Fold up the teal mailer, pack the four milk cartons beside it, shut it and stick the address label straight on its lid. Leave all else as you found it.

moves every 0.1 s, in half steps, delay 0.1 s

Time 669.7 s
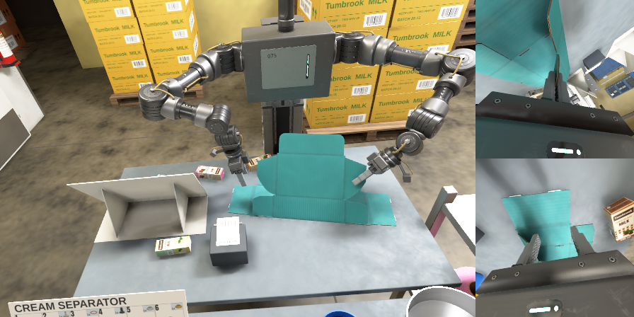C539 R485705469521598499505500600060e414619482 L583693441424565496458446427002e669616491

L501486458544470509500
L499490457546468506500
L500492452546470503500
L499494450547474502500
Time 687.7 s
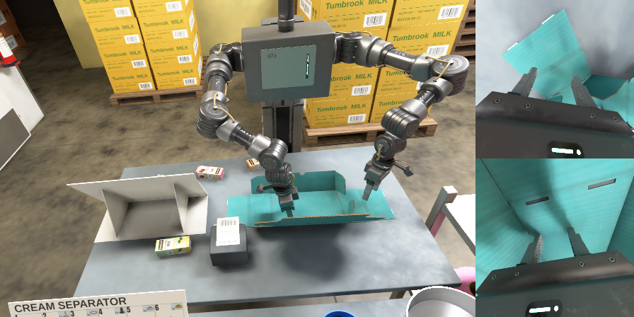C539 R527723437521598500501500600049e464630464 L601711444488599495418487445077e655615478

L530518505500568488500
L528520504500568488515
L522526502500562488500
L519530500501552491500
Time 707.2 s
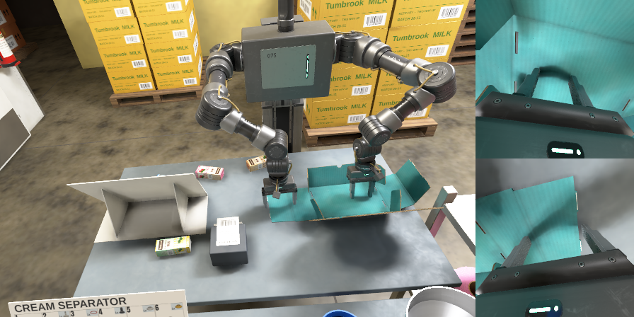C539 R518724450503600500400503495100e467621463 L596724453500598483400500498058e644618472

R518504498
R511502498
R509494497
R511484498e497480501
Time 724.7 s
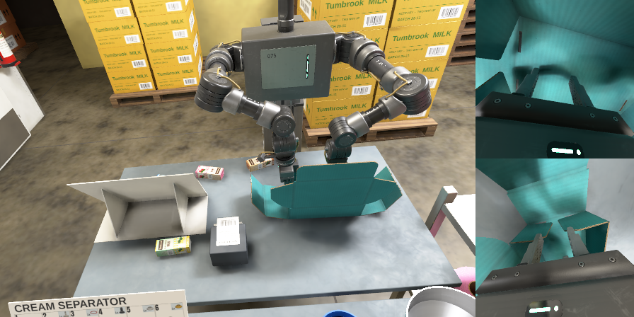C539 R525704452506600499503501600048e468605463 L571716453500598482400500500059e624618464

L526388507500502512472e564416523
L542398506498502518500e601424542
L559412500498502522475
L584442495501502524500
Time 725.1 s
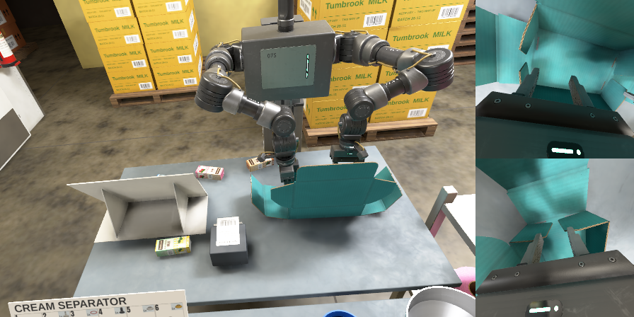C539 R525704452506600499502501600048e468605463 L582693454486597480401486502044e644603473

L601472487502502523485
L609494483504502519500
L610502481505502518500
R497516498 L610504481505500518500e585518593
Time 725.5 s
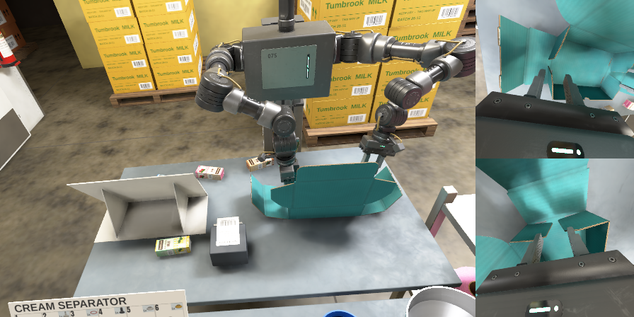C539 R525704452506600499502501600048e468605463 L605691451472594483404472503036e671607493

L612506482507500519490e567512584
L611510486508502517500
L604520491510504518478
L573542495510504518500
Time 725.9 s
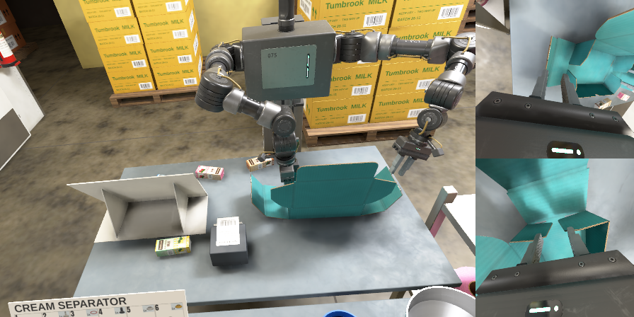C539 R525704452506600499502501600048e468605463 L625693449460591488408460502014e682610508

L535558494509504520500
L512552496506504513500
L505532496503502507500
L499512497501500503500
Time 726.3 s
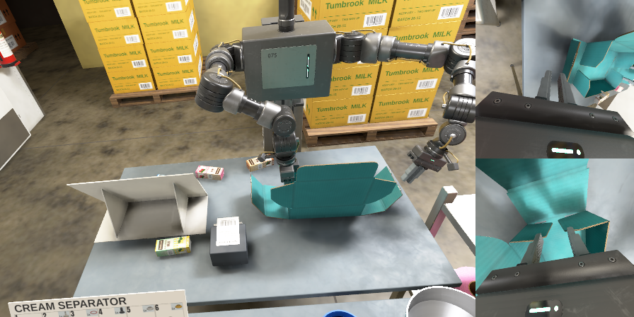C539 R525704452506600499502501600048e468605463 L631702449450587493413450503014e683615508

hold
hold
hold
L483526496
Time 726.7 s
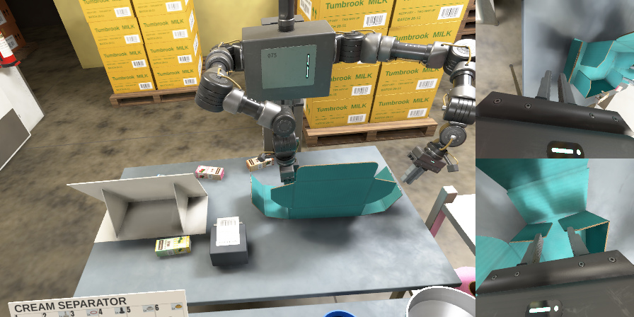C539 R525704452506600499502501600048e468605463 L630703449450586493413450502014e683616508

L466548497
L457556501
L455546499502498501510
L448518500500498504500
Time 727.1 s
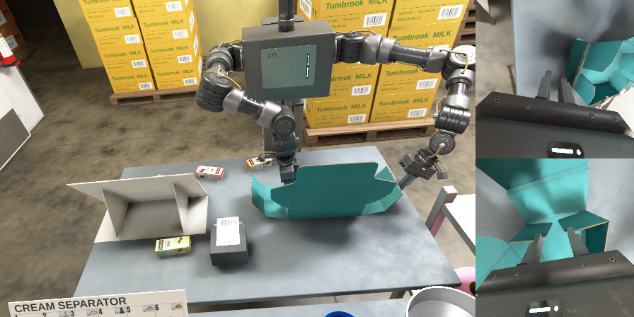C539 R525704452506600499502501600048e468605463 L623712450450586493413450502014e680621504

L439488499496498509525
L436474496494496513500e501496503
R499516497502500501497 L432474499493496515517
R502518497 L431480496495496511500
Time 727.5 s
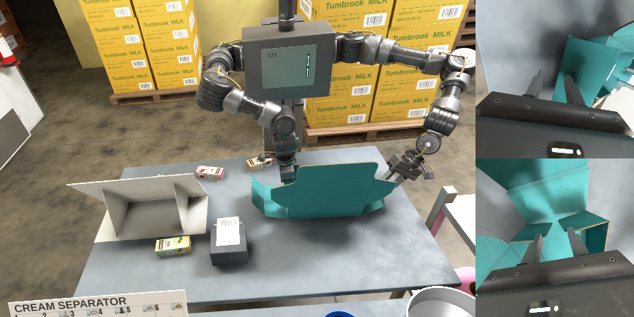C539 R525704452506600499503501600048e468605463 L609708450443582488418443502047e679622504

R507520497502498501491 L429486495496496507500
R510520499 L432488491497496501500
R512518500503498499496 L433490490496498495500
R510520499 L444494490494496487500
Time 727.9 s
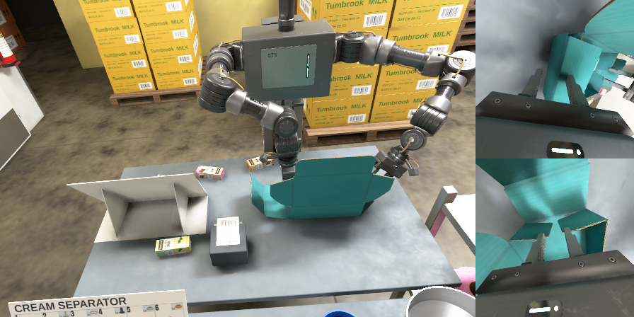C539 R527705452505600500502500600031e471607463 L595704449442580485419442502048e676623499

R510518499500500500500 L458498494493496478497
R513518499 L466498497492496476500
R514518500 L471500498493496474505
R509518501 L479502499494496470500e448470445
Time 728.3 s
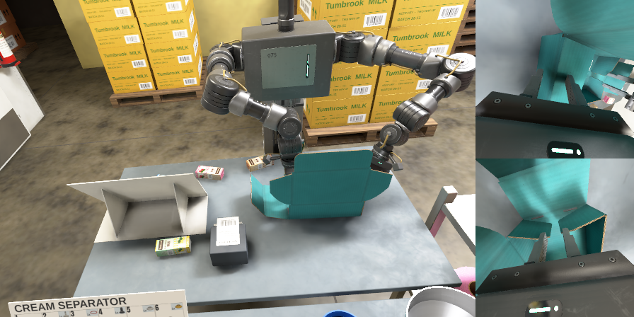C539 R531706452506600499502501600031e473608463 L587703449459588477409458502049e669620490

L488504497497498465510
R496514500 L492504495498500463500
L493508493497500465496
L497526493498500470500
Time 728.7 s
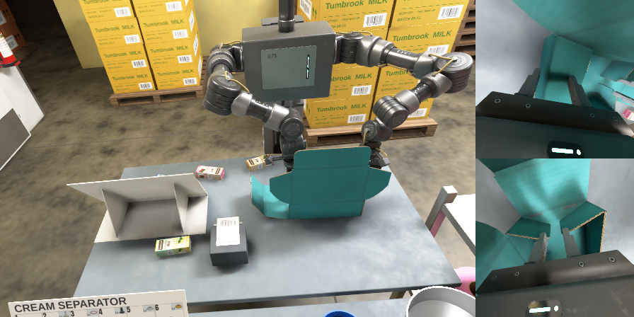C539 R531707452506600499502501600031e474608463 L585704448481595474402481502053e655613478

L499546490499500476486
L504556491498500477500
L508552491496500476497
L508546491494500472500
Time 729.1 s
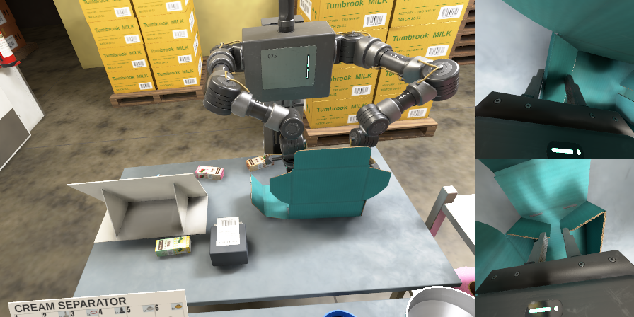C539 R531707452506600499502501600031e474608463 L586713447495596473400496502038e642617471

L508540491492498471485
L507524493493500481500
L505512496498500496490
L504510498499500502490
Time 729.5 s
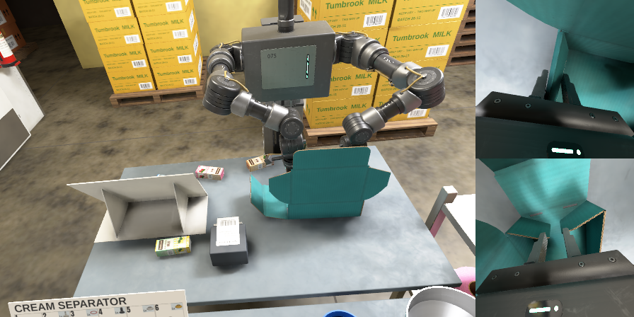C539 R531706452506600499502501600032e474608463 L587718446506595469400507502022e634620468

L505506496500500504490
L505504496499500509490
L509502494497498512490
L510502492496498507492
